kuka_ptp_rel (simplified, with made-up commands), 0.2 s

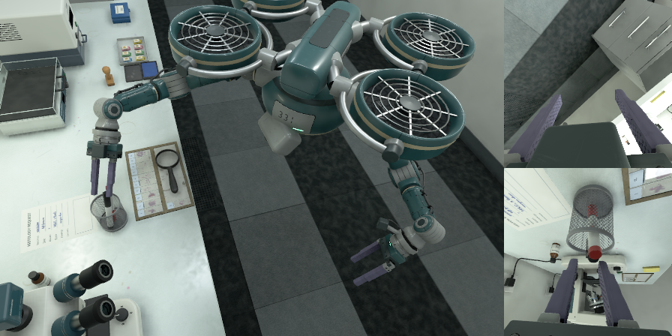R joints 59 51 -33 54 82 -63 -37, 535 -379 144, 68 27 -68, -37 93 -1, 30. L joints -4 41 28 96 74 -87 84, 339 348 36, 47 -43 -77, 88 21 43, 80. Torso joints 470. Camera 774 151 918, -55 -22 -81, -46 88 8

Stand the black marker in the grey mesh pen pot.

R: PTP_REL {A1 0.24, A2 5.08, A3 -0.92, A4 6.24, A5 2.44, A6 -2.12, A7 3.69}
R: GRIP(60.0)
L: PTP_REL {A1 -0.05, A2 0.02, A3 0.07, A4 0.08, A5 0.03, A6 -0.06, A7 0.05}
